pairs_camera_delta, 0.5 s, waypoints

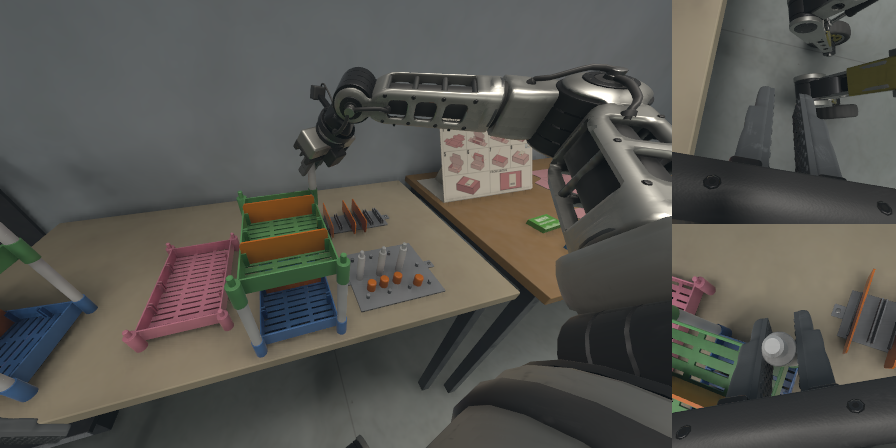R -65 -130 521, -46 33 83, 71 -43 56, 17. L -294 226 222, 55 56 61, 26 59 -77, 16. Base. Head -30 37. Camera 469, 0 -80 -61

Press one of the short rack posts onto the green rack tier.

R: position x=+0 y=-3 z=-2 rotation rx=-0.1 ry=+0.0 rz=+0.0 grip=-17 | L: position x=+0 y=+0 z=+0 | base forward=+0 left=+0 turn_left=+0.0
